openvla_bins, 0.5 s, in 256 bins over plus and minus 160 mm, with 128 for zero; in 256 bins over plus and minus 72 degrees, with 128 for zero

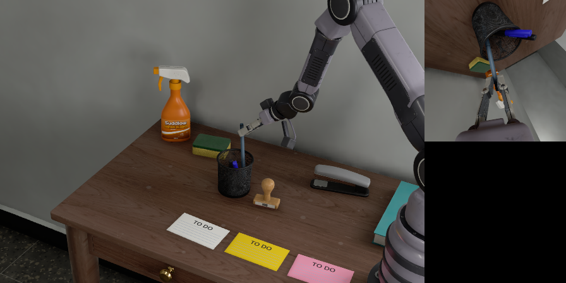R 85 -27 1586, -62 38 69, -67 21 -71, 8. Camera 972, 2 -85 -53

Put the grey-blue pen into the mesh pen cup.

129 148 133 128 128 128 0
